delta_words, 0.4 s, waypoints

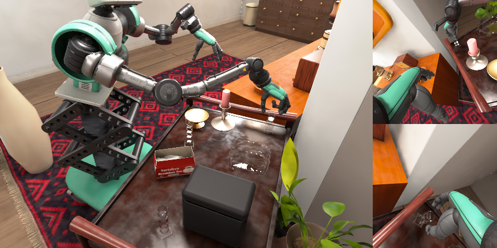R 349 555 834, 2 100 -3, 99 -2 -16, 50, tips 14 14 125, 23 79 125, 6 79 125, -10 40 66, -22 39 59. L 92 447 1100, -1 100 0, -98 0 22, 96, tips 15 12 123, 21 -106 124, 4 -106 125, -13 -107 122, -28 -104 102. Camera 1333, 0 60 80, 100 0 0

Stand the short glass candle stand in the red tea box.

R down 27 close 11t501506500i500495500m500495500r500500500l500500500 L right 1 down 1 tipaway 0
